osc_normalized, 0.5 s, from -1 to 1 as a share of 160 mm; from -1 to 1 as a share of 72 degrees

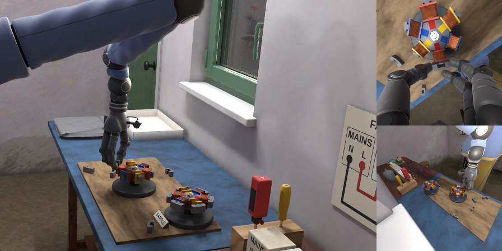R 557 136 108, -2 -2 -100, -72 -69 2, 27, tips 0 -26 176, 15 32 179, -15 16 175. Base. Camera 142 -1367 690, 40 88 -27, 92 -39 8

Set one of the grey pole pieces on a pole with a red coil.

[0.004, -0.005, 0.002, 0.000, 0.000, 0.000, 0.85, 0.000, 0.018, -0.006, 0.000, -0.013, -0.006, 0.000, -0.014, -0.006, 0.000, 0.000, 0.000]
